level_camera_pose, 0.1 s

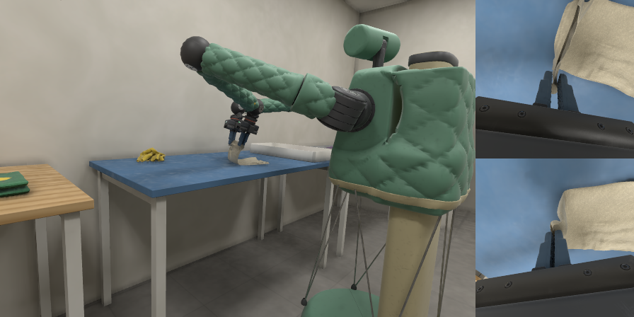R -33 127 1532, -16 96 -21, 84 25 48, 3. L 25 125 1427, -31 95 4, 82 24 52, 11. Base. Camera 1040, 1 14 99, 100 -4 0
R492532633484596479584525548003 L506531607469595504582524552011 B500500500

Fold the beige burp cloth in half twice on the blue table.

R496532636479595476583530547006 L510531609465594501581530551006
